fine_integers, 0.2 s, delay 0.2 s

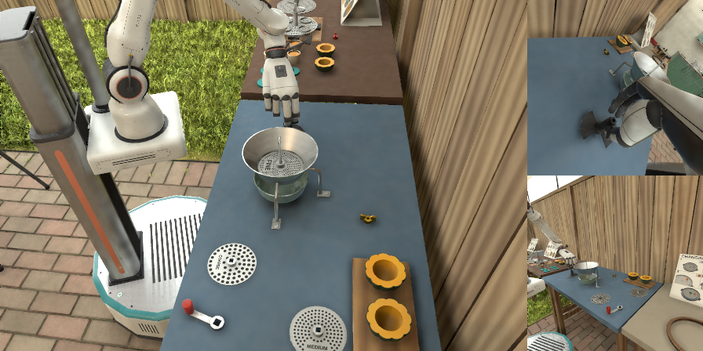R 533 -54 93, 0 0 -100, -10 -100 0, 31, tips 21 40 177, 33 93 178, 9 93 178, -14 57 94, -30 56 85. Base. Camera 242 -1134 923, 13 70 -70, 97 -23 -6
53337,-5386,9305,31371,-1544,-58,3148,2124,4005,17667,3335,9285,17768,899,9280,17832,-1395,5720,9352,-3036,5561,8474,0,0,0

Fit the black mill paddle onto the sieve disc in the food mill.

53343,-5349,7380,31375,-1538,-18,1528,2139,4827,17671,3336,8444,17851,898,8244,17839,-1403,5743,9353,-2997,5553,8518,16,7,0
